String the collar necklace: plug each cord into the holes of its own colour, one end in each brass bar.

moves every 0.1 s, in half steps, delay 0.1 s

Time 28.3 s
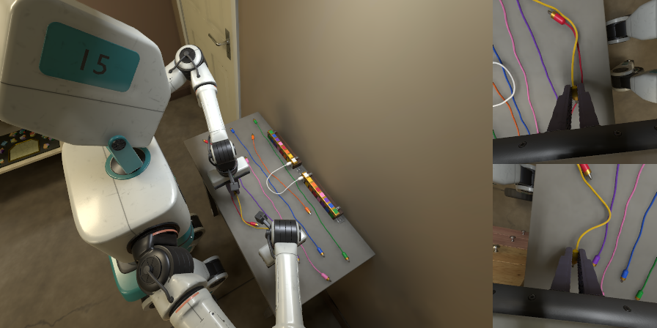C555 R532701313509599508575488565011e520624235 L495701369511599504406512467011e459607432

R528492601516430490500 L563492554503570482500
R530494601515430492500 L563494554500570484500e460516551
R532498600517430494500 L565498554498572486500e458524552
R534500602517430496500 L567502556496572485500e460538551
R534502600517430496500 L567504556494570485500e465550545
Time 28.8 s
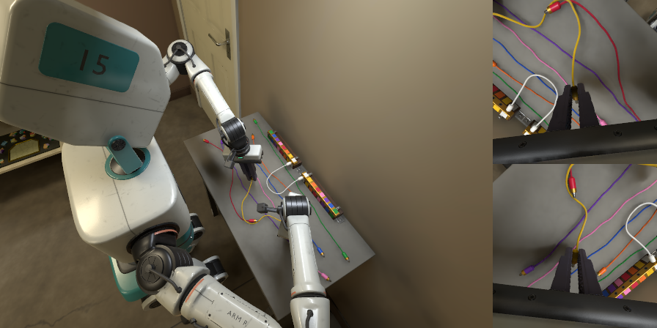C555 R539699338506597525525475593011e528621247 L511699382524597493407525526011e450611443

R534506598516434498500 L565504556492568485500e475552533
R537508594516438502500 L567506552492566487500e491564519
R541512593516440504500 L571510551490564488500e507590505
R542516587514446502500 L571516553491558491500
R537518568508466501500 L558520543495536493500e534558473
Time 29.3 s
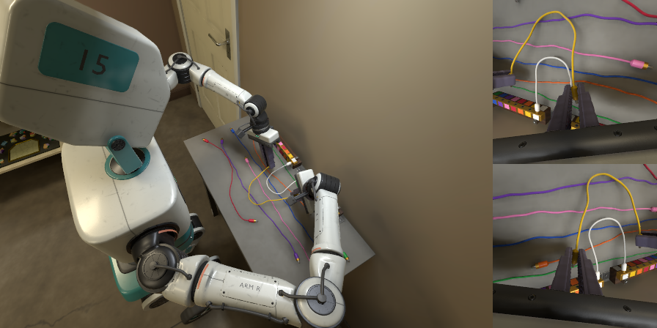C555 R549701365485592536468461586011e537626269 L529701397524592469442539572011e446629450

R530514545 L547514527499514496500
R517508521 L526508514
L510502503
R502500498
hold
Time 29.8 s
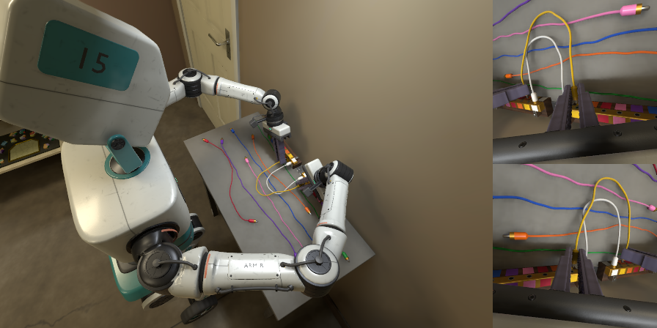C555 R555704376479591537456458579011e538631283 L539704404521590462456543579011e452637445

R502500500
R508500503 L507498505
R515500506 L515496508
R521500509502500498500 L519498511
R523500511 L521500511502500498500
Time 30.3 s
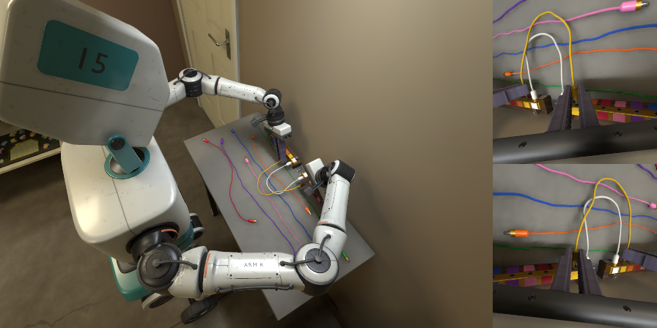C555 R557704376479591537456458579011e538631285 L541704404521590463456543579011e453637444

R524498514501502496500 L524500514503498496500
R530498515503504494500 L532498519503496492500
R534500517505506493500 L532498519
R532500515 L532498519
R514498504503502496500 L515496508501496494500
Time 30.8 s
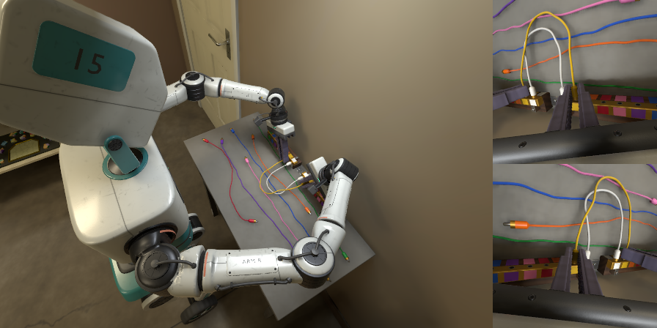C555 R559704378479591537456458579011e538632288 L543704406520591463456542579011e456638440

R500498498502502498500 L498496500501498496500
R499498496500502500500 L496496499500500498500
L496496499500500500500
hold
hold
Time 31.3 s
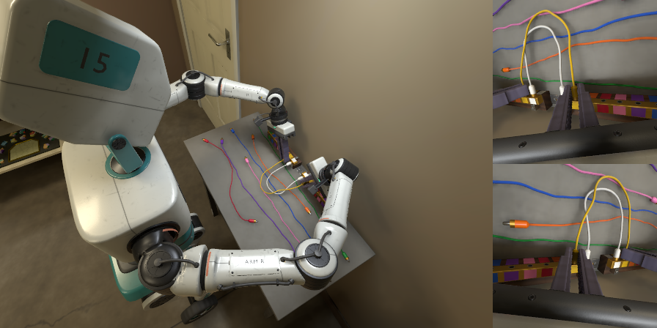C555 R559704378479590537456457579011e539632287 L544704406521591463456542579011e455638442

R500498498500500500513 L496496499500500500513
hold
hold
L496496499
hold
R500500498
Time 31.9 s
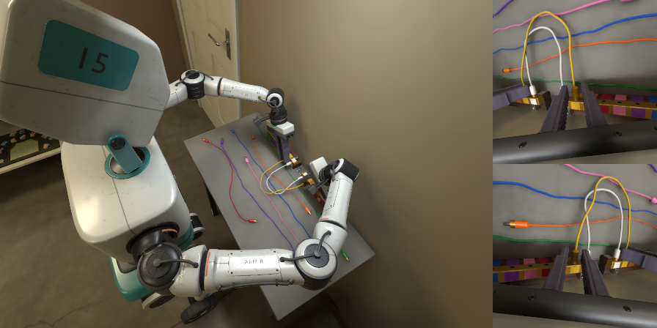C555 R559704377479590537456457579024e538632287 L543704406521591463456543579024e455637442

R497490490498504498500 L491492505
R494470473496512497500 L476476513500496502500
R494456459492528497500 L460464526504484503500
R495462451486552496500e492448444 L445462546511466508500
R499472453481568495500e490442460 L439468560514452512500e444448540
